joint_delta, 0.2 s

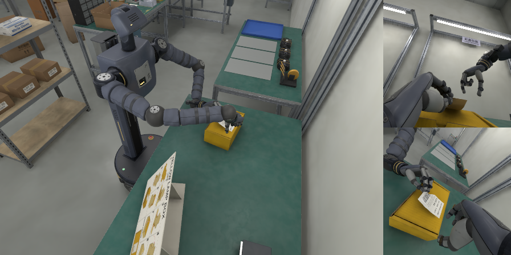R joints 87 13 -82 46 113 -70 -55, 665 -19 971, 0 2 -100, 12 99 2, 28, tips 15 17 125, 15 77 125, 6 43 74, -10 40 66, -21 39 59. L joints 46 42 -90 105 106 67 -19, 565 80 937, 79 -60 -14, -45 -40 -80, 0, tips 15 -43 124, 23 -52 124, 6 -54 125, -10 -43 56, -22 -42 51. Torso joints 659. Base. Camera 833 -823 1797, -30 62 -72, 89 46 2

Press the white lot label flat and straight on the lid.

R499489500494497504504501t500500500i500499500m500500500l500500500 L500500500500500500501500t503492497i499505497m500502499r500500500l501500500 B500500500
